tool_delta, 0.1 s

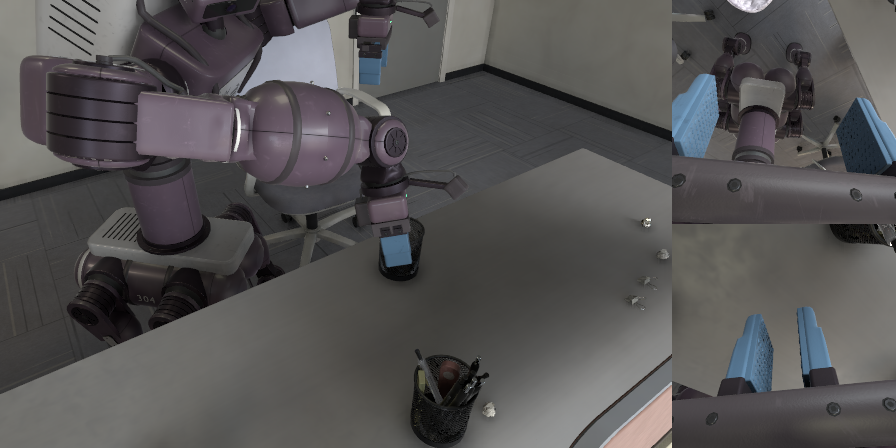R 91 475 571, 21 94 -26, -10 -24 -96, 23. L 72 318 939, 0 100 0, -20 0 -98, 94. Camera 662, 0 59 80, 100 0 0

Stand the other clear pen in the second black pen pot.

R501561521496497506500 L500500500
